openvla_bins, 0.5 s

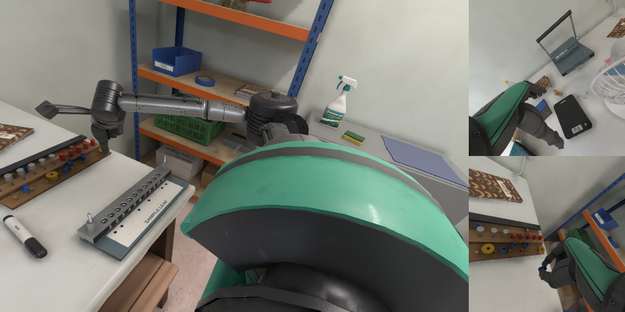R -363 -22 609, -23 77 59, -49 -62 61, 1, tips 15 34 124, 17 55 126, 6 44 64, -10 41 57, -21 40 52. L -481 98 -160, -22 81 55, 93 35 -15, 96, tips 15 12 123, 21 -106 124, 4 -106 125, -13 -107 122, -28 -104 102. Base. Head -72 30. Camera 1227, 21 -81 -55

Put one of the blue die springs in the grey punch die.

162 134 126 142 68 88 0 129 129 129 128 128 128 128 128 128 128 129 127 128 129 127 128 128 128 128 128 128 255 128 128 128 128 128 128 128 128 128 128 128 128 128 128 128 128 128 128 128 128
